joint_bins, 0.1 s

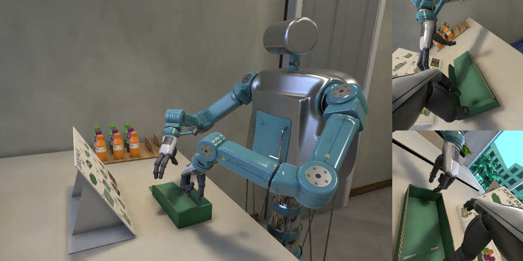R joints 43 34 -42 106 54 -68 -3, 494 -111 970, 5 7 -100, 64 76 9, 96, tips 16 -36 107, 21 130 107, 4 130 108. L joints 54 28 -58 99 64 -71 -14, 458 52 951, -3 5 -100, -34 94 6, 17, tips 15 -24 124, 16 -69 126, 7 -43 74. Torso joints 371. Base. Camera 787 809 1408, -39 -88 -27, -92 40 2

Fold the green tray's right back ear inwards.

132 127 128 117 144 130 105 255 128 128 128 128 128 128 128 128 128 126 127 128 133 116 127 147 45 128 128 128 128 128 128 128 128 128 128 128 128 128
